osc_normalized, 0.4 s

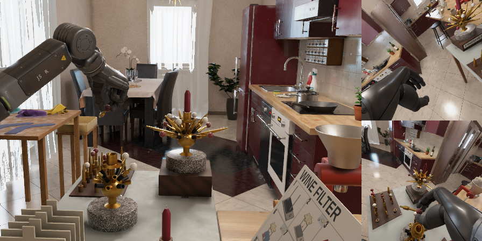R 470 -284 1225, -8 38 -92, 93 37 8, 11, tips 15 33 124, 23 59 125, 6 58 125, -10 42 57, -22 42 52. L 490 333 1184, 9 -2 -100, -98 18 -9, 26, tips 15 -26 125, 21 -67 125, 4 -67 125, -12 -67 122, -28 -70 109. Base. Camera 397 -1275 1391, 26 94 -20, 96 -26 2

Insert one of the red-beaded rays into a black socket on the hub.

[0.178, -0.485, -0.264, 0.200, 0.042, 0.146, 1.00, 0.000, 0.000, 0.000, 0.000, 0.000, 0.000, 0.000, 0.000, 0.000, 0.000, 0.000, 0.000, 0.000, 0.000, 0.000, 0.000, -0.002, 0.000, 0.000, 0.000, 0.000, 0.47, 0.000, 0.000, 0.000, 0.000, 0.000, 0.000, 0.000, 0.000, 0.000, 0.000, 0.000, 0.000, 0.000, 0.000, 0.000, 0.000, 0.000, 0.000]
